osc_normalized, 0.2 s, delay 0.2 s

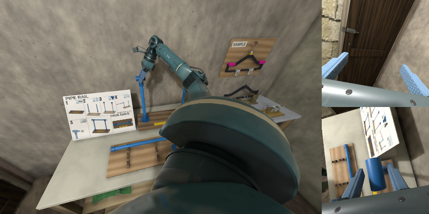R 491 -551 1191, 36 33 -87, 68 -73 0, 48. L 430 471 1387, 98 18 -7, 19 -98 11, 110. Base. Head -60 37. Camera 73 -76 1441, 40 -69 -60, -87 -50 0

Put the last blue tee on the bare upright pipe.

[-0.043, 0.045, 0.142, 0.010, -0.012, 0.044, -0.34, 0.000, 0.000, 0.000, 0.000, 0.000, 0.000, -1.00, 0.000, 0.000, 0.000, 0.000, 0.000]
